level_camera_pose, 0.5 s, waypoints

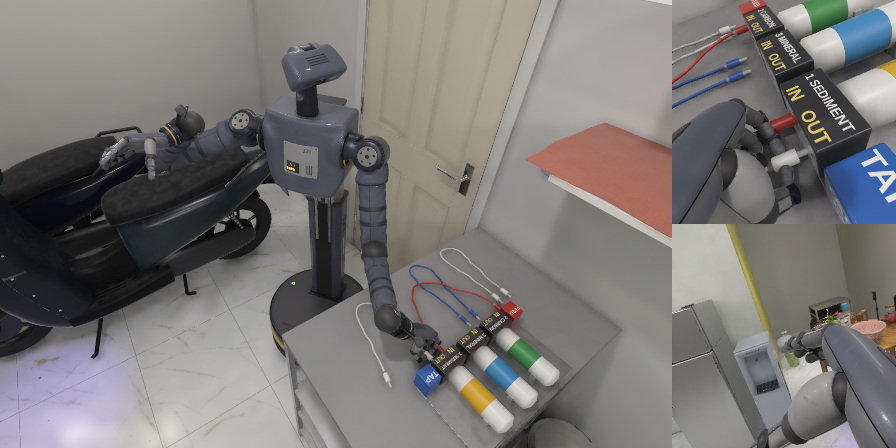R -538 560 822, -16 43 -89, -94 -35 -1, 96, tips 15 -12 123, 21 106 124, 4 106 125, -13 107 122, -28 104 102. L 282 1035 553, 21 92 -32, -84 0 -55, 3, tips 18 -33 106, 18 -59 108, 7 -45 63, -10 -43 57, -22 -42 51. Camera 1058, 1 67 74, 100 -1 0
R366640455484543411406465499096t500500500i500500500m500500500r500500500l500500500 L570759388521592468416500445003t500500500i500500500m500500500r500500500l500500500

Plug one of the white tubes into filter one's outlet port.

L572759387524592471424500435000t501485492i503514491r499500499l500500501
